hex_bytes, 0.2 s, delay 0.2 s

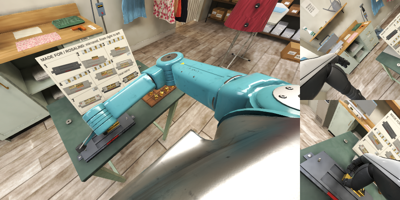R -208 484 207, 6 100 -5, -70 8 71, 13, tips 15 32 124, 24 61 125, 7 61 125. L -551 100 59, 0 100 0, 61 0 -79, 96, tips 15 12 123, 21 -106 124, 4 -106 125. Base. Head -38 52. Camera 520, 0 79 62, 100 0 0

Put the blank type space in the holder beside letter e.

801801805800800800FFF7FB7F2803800800800800800800800800800800800800000800800800800800800800800800800800800800800
